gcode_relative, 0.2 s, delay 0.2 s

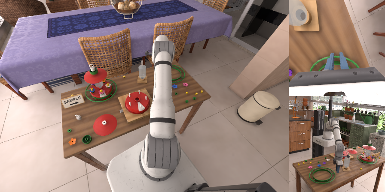R 655 -409 51, 1 0 -100, 87 -50 1, 16. Base. Head -31 52. Camera -11 112 740, 53 -32 -79, -51 -86 0

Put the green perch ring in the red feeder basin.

G91 G1 X-11.6 Y-11.1 Z0.7
